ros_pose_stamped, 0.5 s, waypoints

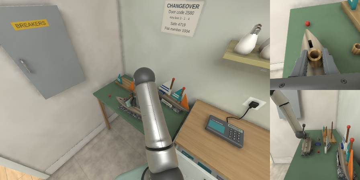R 675 -1 903, 79 39 -47, 44 -90 0, 26. Head -19 41. Camera 12 123 1606, 71 -24 -66, -32 -95 0
pose: {position: {x: 0.6747, y: -0.0008, z: 0.9027}, orientation: {x: -0.835, y: -0.193, z: -0.502, w: 0.116}}
gripper: {position: 0.0263}
head: {pan: -0.325, tilt: 0.720}

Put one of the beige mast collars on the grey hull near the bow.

pose: {position: {x: 0.6750, y: -0.0007, z: 0.8951}, orientation: {x: -0.835, y: -0.193, z: -0.502, w: 0.116}}
gripper: {position: 0.0483}
head: {pan: -0.326, tilt: 0.720}
